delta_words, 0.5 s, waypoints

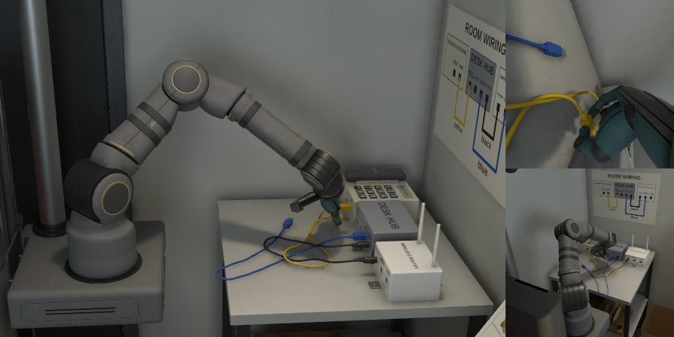R 202 733 1439, 41 91 6, -6 -4 100, 5, tips 15 27 90, 16 50 92, 5 37 53. Base. Camera 767, 1 39 92, 100 -2 0

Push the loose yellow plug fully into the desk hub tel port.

R right 20 down 4 near 6 cw 1 close 5t499507497i500492496m500500501 B500500500
